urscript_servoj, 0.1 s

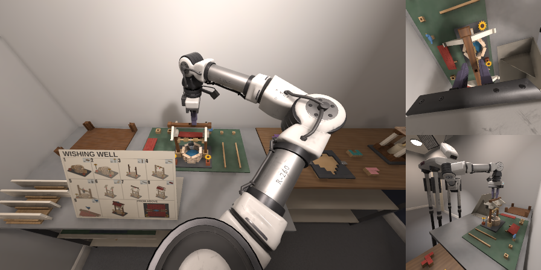R joints 47 111 -81 100 -68 94 -33, 722 52 275, -1 0 -100, -100 3 1, 25. Torso joints 667. Base. Camera 251 2 642, 72 2 -70, 3 -100 0
servoj([0.8287, 1.9289, -1.4210, 1.7493, -1.1833, 1.6486, -0.5768])
rq_move(197)
set_torso([0.667])
set_base([0.000, 0.000, 0.0000])

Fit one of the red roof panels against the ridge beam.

servoj([0.7148, 1.9573, -1.4375, 1.6899, -1.1625, 1.6489, -0.3564])
rq_move(105)
set_base([0.000, 0.000, 0.0001])
